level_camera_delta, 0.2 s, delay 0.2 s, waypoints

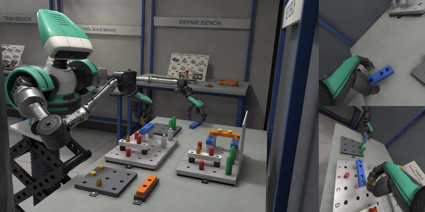R -63 377 1288, 4 100 4, 82 -6 57, 9, tips 15 34 124, 24 57 125, 6 59 125, -10 42 56, -22 42 51. L 227 484 1684, 0 100 1, -87 0 49, 55, tips 15 -12 125, 24 -81 126, 6 -81 126, -10 -41 66, -21 -39 59. Base. Camera 504, 1 24 97, 100 -4 0

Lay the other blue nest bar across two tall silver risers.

R511515534500499499491t502514495i498493498m500493497r500500500l501499500 L500500500500500500501t500501500i500500500m500500500r500500500l500500500 B500500500
